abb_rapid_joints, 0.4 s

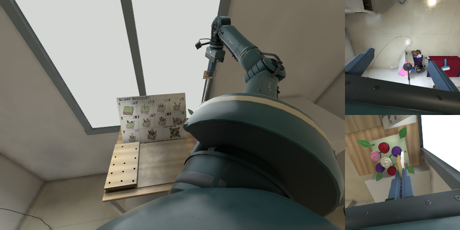R joints 85 95 -59 61 -101 112 -79, 256 -716 403, 1 2 -100, 68 -73 0, 1. L joints 120 88 -88 133 114 -112 79, 268 337 419, 0 -1 -100, -48 88 -1, 110. Torso joints 475. Base. Head -57 40. Camera 76 -71 653, 42 -64 -64, -84 -55 0
T_ROB_R: MoveAbsJ [84.8,95.2,-59.5,61.5,-101.1,112.3,-78.8], vmax, fine, tool0;
T_ROB_R: g_MoveTo 1.1;
T_ROB_L: MoveAbsJ [120.2,87.6,-88.1,132.9,114.4,-111.7,78.5], vmax, fine, tool0;
T_ROB_L: g_MoveTo 110.0;
Set_torso [475.4];
Set_base [0.0,0.0,0.0];
Set_head [-56.8,40.1];

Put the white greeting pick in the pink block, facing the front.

T_ROB_R: MoveAbsJ [85.7,99.3,-78.8,61.8,-92.4,96.3,-80.8], vmax, fine, tool0;
T_ROB_R: g_MoveTo 0.0;
